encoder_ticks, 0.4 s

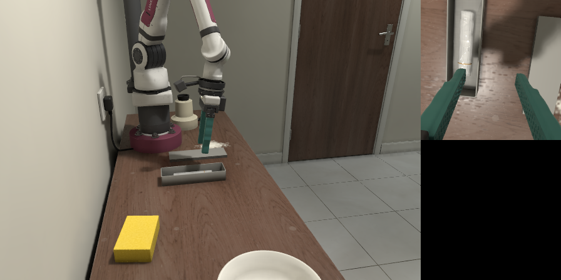R joints 52 20 137 -26 33 -45, 127 -221 78, -16 -4 -99, 0 100 -4, 63. Camera 15 -1018 420, 15 91 -38, 99 -17 -1
2642,2271,3603,1752,2428,1536,63

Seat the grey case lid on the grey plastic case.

2475,2249,3690,1725,2466,1715,80
